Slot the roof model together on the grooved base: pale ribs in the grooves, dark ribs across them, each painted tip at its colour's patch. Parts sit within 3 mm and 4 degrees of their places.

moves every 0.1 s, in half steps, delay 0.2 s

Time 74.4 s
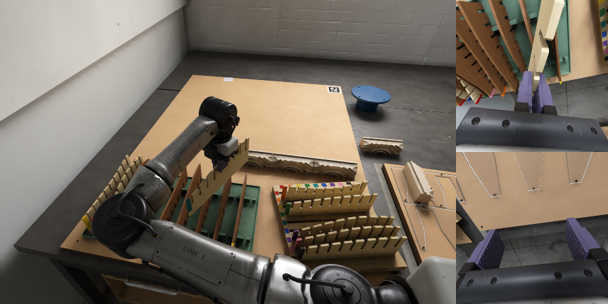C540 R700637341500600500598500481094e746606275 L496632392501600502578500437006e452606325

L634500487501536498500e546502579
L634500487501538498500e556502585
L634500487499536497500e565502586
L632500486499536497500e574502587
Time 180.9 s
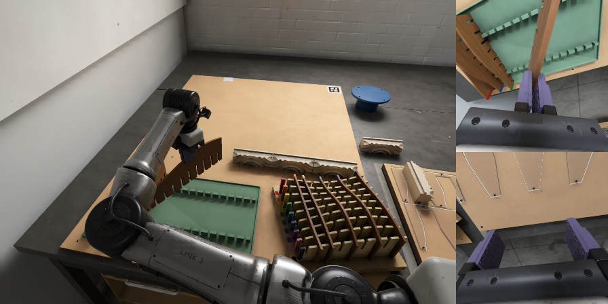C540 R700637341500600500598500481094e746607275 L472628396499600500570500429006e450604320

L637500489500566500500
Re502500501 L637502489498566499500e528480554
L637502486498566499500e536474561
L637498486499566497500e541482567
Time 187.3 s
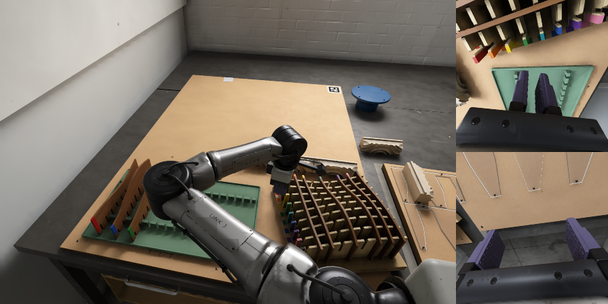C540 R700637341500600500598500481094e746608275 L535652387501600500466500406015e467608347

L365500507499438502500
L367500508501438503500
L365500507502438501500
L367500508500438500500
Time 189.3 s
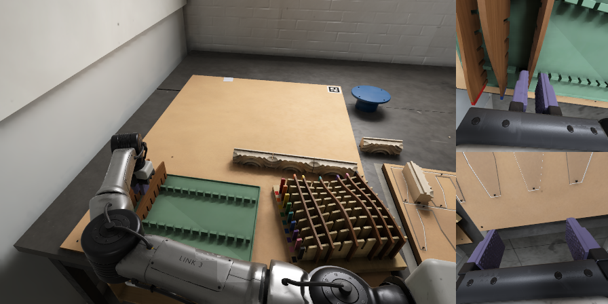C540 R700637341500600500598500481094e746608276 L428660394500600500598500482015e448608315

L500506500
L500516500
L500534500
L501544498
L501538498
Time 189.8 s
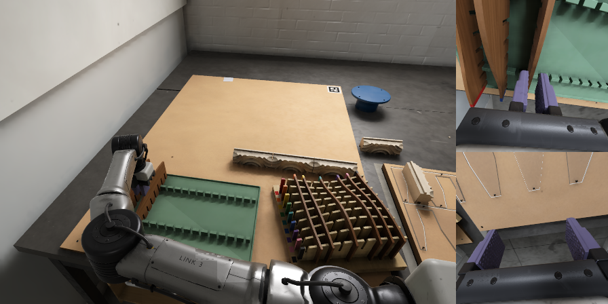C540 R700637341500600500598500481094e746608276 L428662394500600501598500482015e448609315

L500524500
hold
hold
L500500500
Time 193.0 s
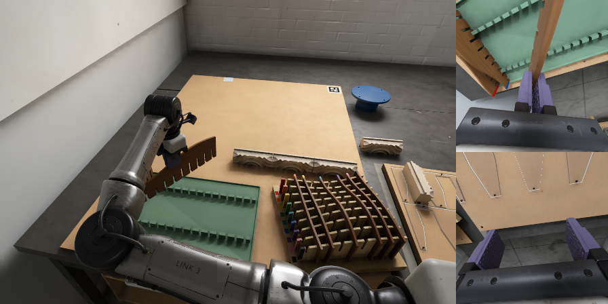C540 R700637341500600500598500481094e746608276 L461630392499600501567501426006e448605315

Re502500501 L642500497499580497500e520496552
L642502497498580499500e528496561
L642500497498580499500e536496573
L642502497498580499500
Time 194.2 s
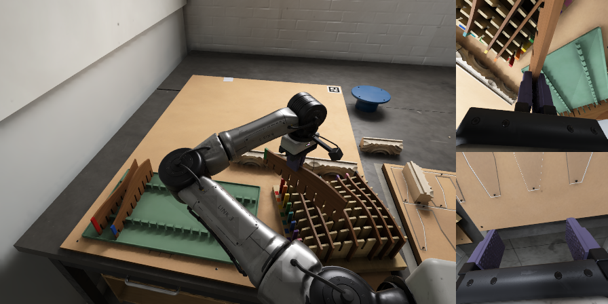C540 R700637341500600500598500480094e746609276 L549629389499600500415499447006e477605358

L578498498499544497500e564488536
L540502499500524500500e532492517
L512498500500510500500e513490506
hold
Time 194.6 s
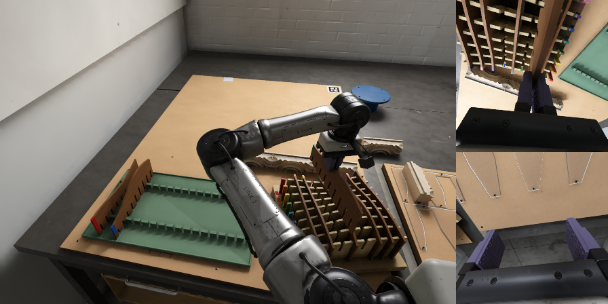C540 R700637341500600500598500480094e746609276 L573629388500600500401500490006e495601370

L500500500
hold
L500504500
L500526500
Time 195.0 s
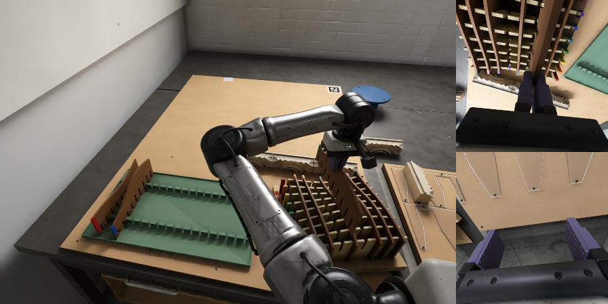C540 R700637341500600500598500481094e746608276 L575629388500600500400500494006e497600370

L500554500
L498578499498500499500
L500584500
L500574500
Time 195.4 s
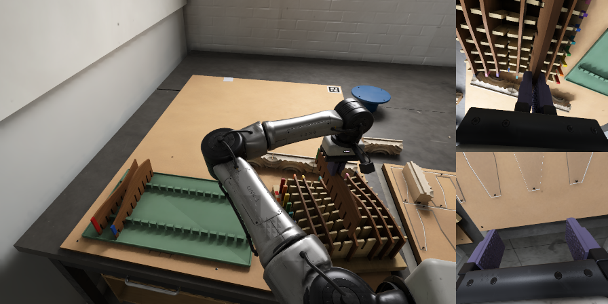C540 R700637341500600500598500481094e746609276 L575635388500600500400500494006e496603370

L500558500
L500542500
L500534500
L500532500
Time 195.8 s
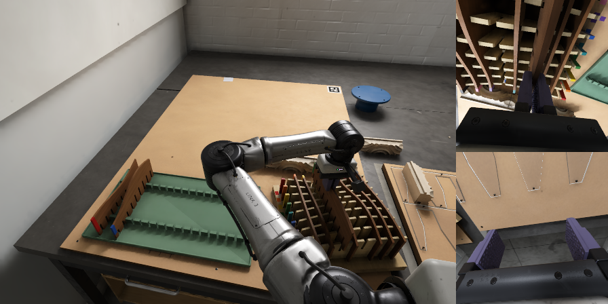C540 R700637341500600500598500480094e746608276 L575651388500600500400500494006e495611370

L500538500
L500540500
L500538500
L500528500
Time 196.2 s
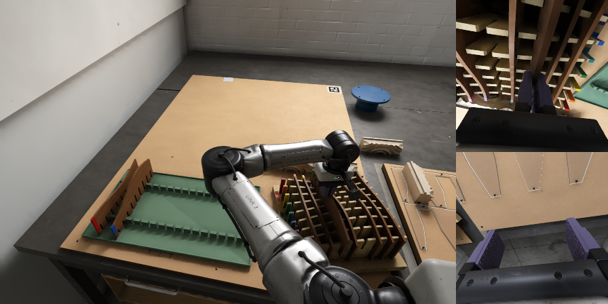C540 R700637341500600500598500481094e746608276 L575658388500600499400500494006e495615369

L500518500
L500508500
hold
hold
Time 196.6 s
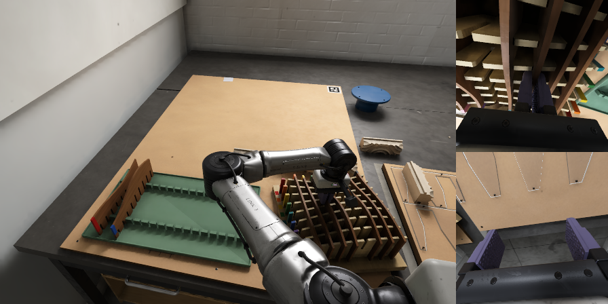C540 R700637341500600500598500481094e746608276 L575665388500600500400500494006e495619369

L500500500500500500514
L500500500500500500506
hold
hold
hold
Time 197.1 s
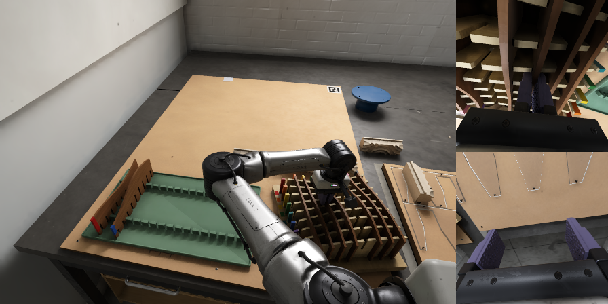C540 R700637341500600500598500481094e746608276 L575665388500600500400500494011e495619369

hold
hold
hold
hold
L500486500
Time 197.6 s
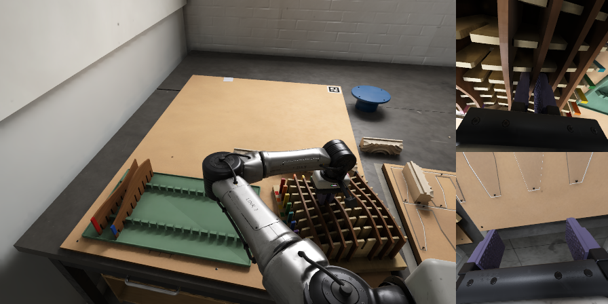C540 R700637341500600500598500481094e746609276 L575665388500600500400500494012e495619369

L500470500
L499458502
L493458500499496502500
L471472501499484502500e478480489
L444490504500470500503e451486473
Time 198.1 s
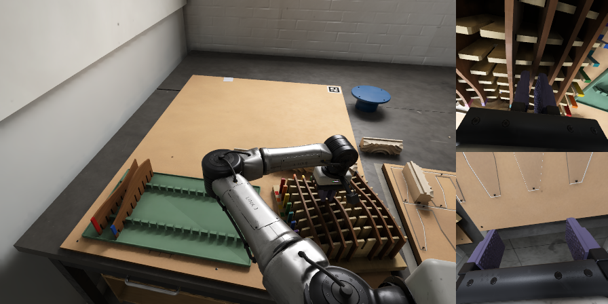C540 R700637341500600500598500481094e746609276 L575660388501600500400501494012e495616369

L407500503500454500500
L381502503500440500500
L370500506500434500500
L370500506500432500500
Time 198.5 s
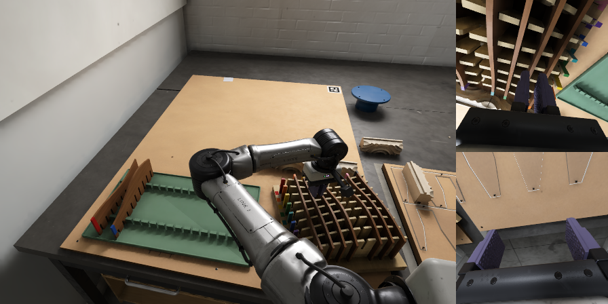C540 R700637341500600500598500481094e746609275 L563656389500600499404500474012e485613364

L369500505500432500500
L366500506500432500500
L366500506499432502500
L369500505499432502500
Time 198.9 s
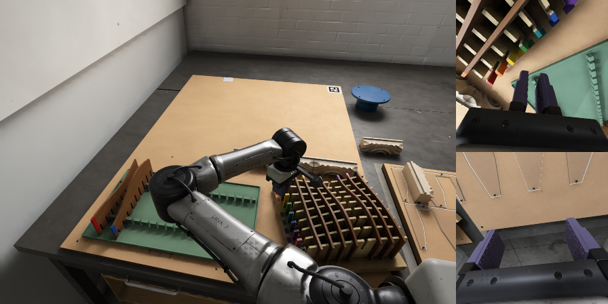C540 R700637341500600500598500481094e746608275 L536656390501600500428500431015e466612347

L370500506500432500500
L370500506502432501500
L368500507501432503500
L368500507499432502500
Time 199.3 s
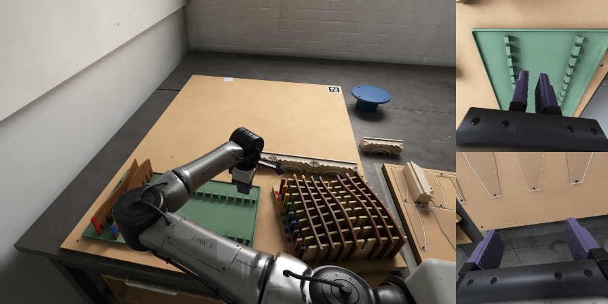C540 R700637341500600500598500481094e746608275 L508656391501600500470500405015e454611329

L370500506500432500500
L369500505500432500500
L368500507502434501500
L368500507501432503500
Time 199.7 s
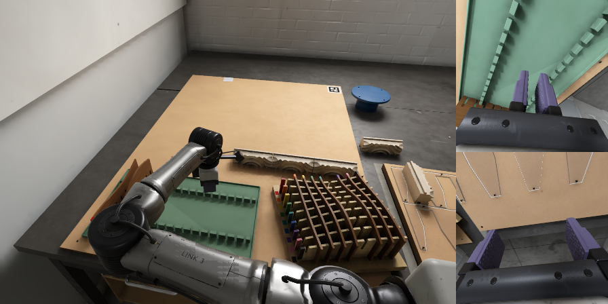C540 R700637341500600500598500481094e746608275 L480656393501600500520500402015e449609317

L368500507499432502500
L370500506500432500500
L370500506502432501500
L370500506501434503500
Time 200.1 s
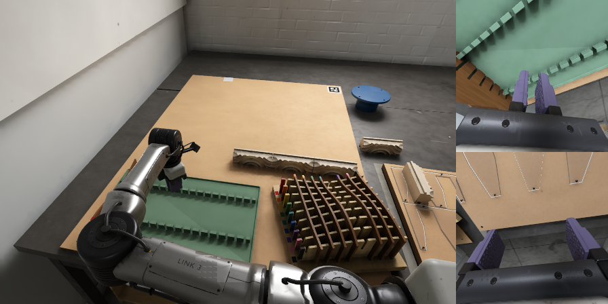C540 R700637341500600500598500481094e746608276 L451656394500600500565499424015e448608313

L379502507499438502500
Re502500501 L394502509499444502500e518504551
L428500508499462502500e516502543
L462500505501480503500e508498526
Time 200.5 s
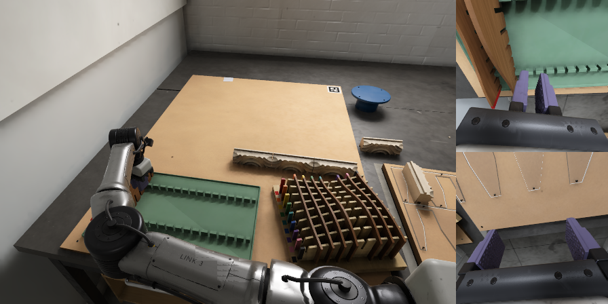C540 R700637341500600500598500481094e746608276 L424656395501600500593499463015e449609318

L487502502
L497500501
L501500503500500500500
L501500503
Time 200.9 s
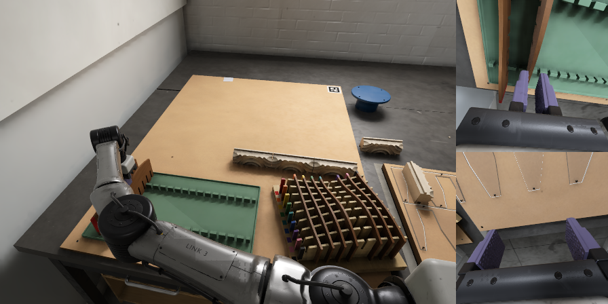C540 R700637341500600500598500481094e746609276 L414656396500600500598500482015e452609324

hold
hold
L498506499
L498512499
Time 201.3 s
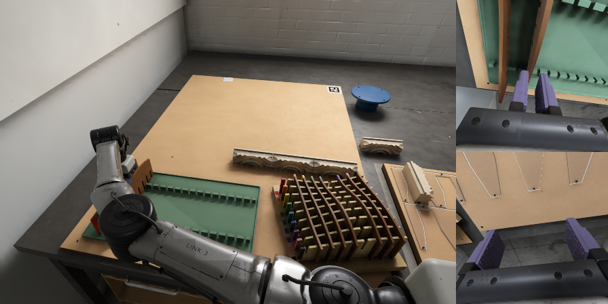C540 R700637341500600500598500481094e746609276 L414656397500600500598500482015e452609324

L500524500
L503534499
L501540498
L500538500
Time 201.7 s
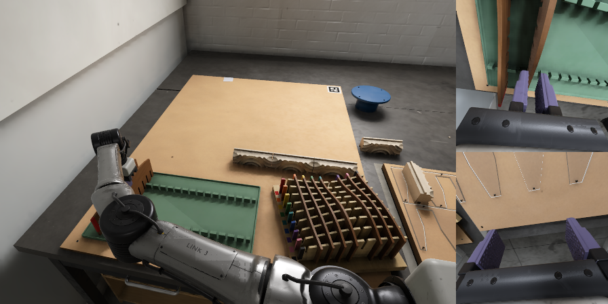C540 R700637341500600500598500481094e746609276 L414660396500600500598500482015e452610324

L499528502
L500516500
L500506500
L500502500
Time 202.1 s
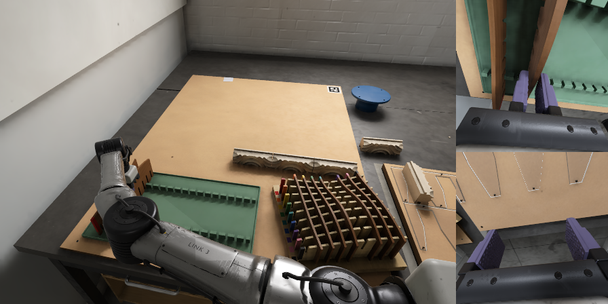C540 R700637341500600500598500481094e746609276 L414667396500600500598500482015e453611325

hold
L502500501500500500485
hold
hold
hold
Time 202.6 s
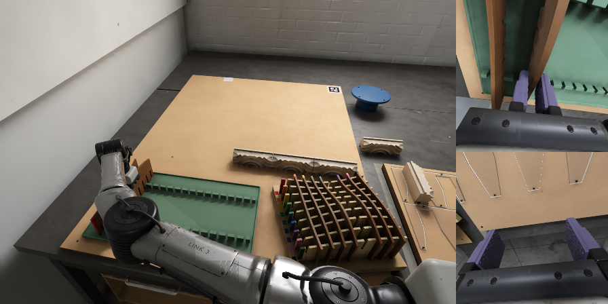C540 R700637341500600500598500481094e746609276 L414668396500600500598500482015e453612325

hold
hold
L500498500
L500488500
L500472500
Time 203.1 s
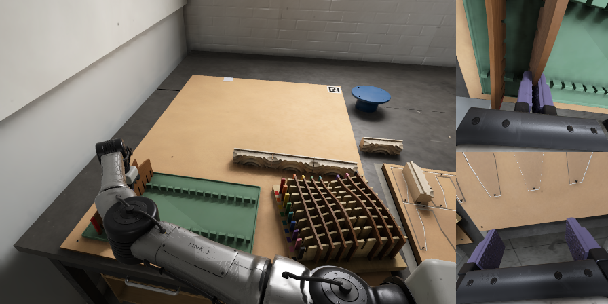C540 R700637341500600500598500481094e746609276 L414668396500600500598500482006e452612325

L500442500
L500422500
L497432501
L497458501
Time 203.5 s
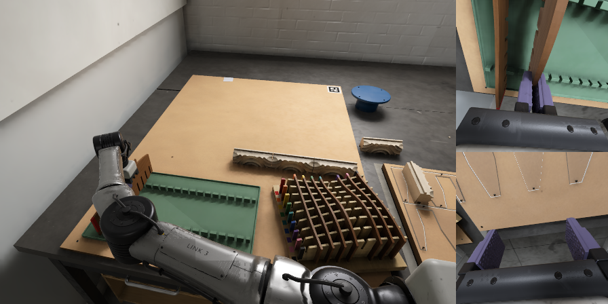C540 R700637341500600500598500481094e746609276 L414659396500600500598500482006e452610324

L500482500
hold
hold
hold
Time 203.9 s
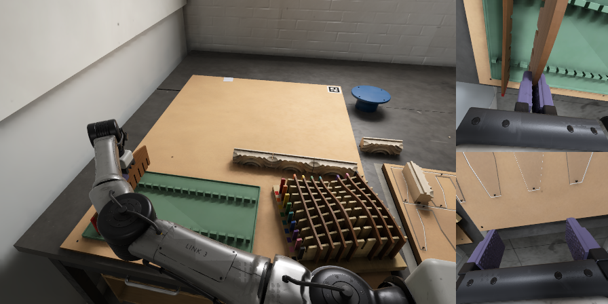C540 R700637341500600500598500481094e746609276 L414651396500600500598500482006e452608324

L509484501500506500500
L526462499500514500500
L564426499500528500500
L597402498500544500500
L621404496501558498500
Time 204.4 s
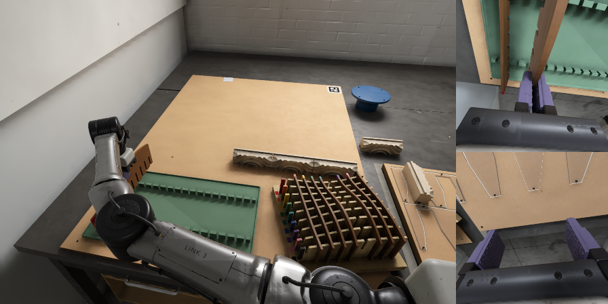C540 R700637341500600500598500480094e746609276 L416648396500600500597500477006e451607323

L635426497501564498500
L640460496498564499500
L642486497498566499500
L642498497498568499500
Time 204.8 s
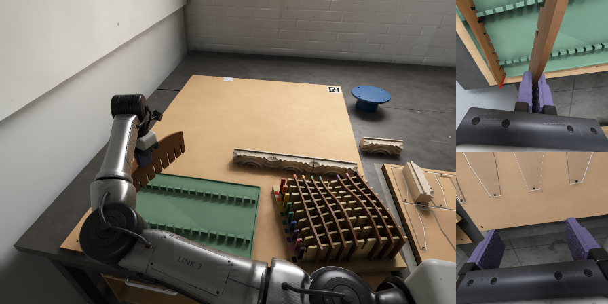C540 R700637341500600500598500481094e746609276 L440629395499600501582501442006e449605317

L642500497499566497500
L642502497499566497500
Re502500501 L642502497499566497500e516494540
L642500497498566499500e521494550
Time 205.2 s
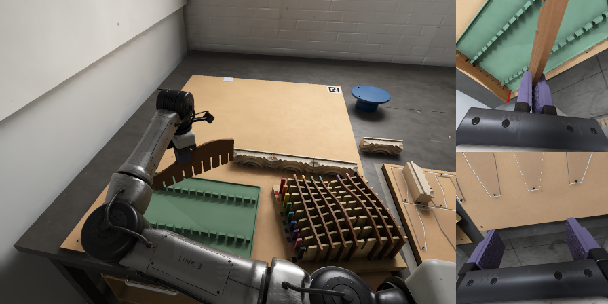C540 R700637341500600500598500480094e746609276 L469627394499600500546501411006e450605318

L642500497498566499500e528494561
L642502497498566499500e537496571
L642500497499566497500e542494574
L645500496499568497500e553496583
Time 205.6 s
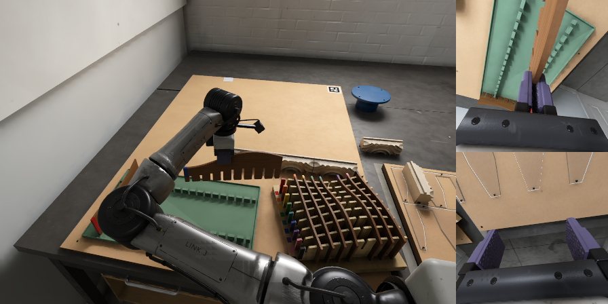C540 R700637341500600500598500481094e746609276 L499627393499600500499500400006e454604328

L642500497499566497500e562496587
L642502497500566500500e571494587
Re499496497 L642500497500566500500e581492586
L640500496500566500500
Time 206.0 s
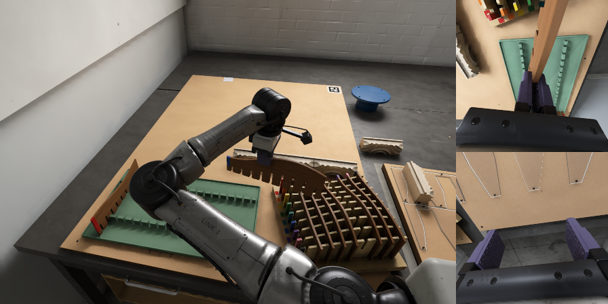C540 R700637341500600500598500480094e746609276 L528627392500600500453500412006e465603345

L640498496499566497500
L640500496498566499500e600476570
L636500495500564500500e606470561
L628498497501558498500e606480552
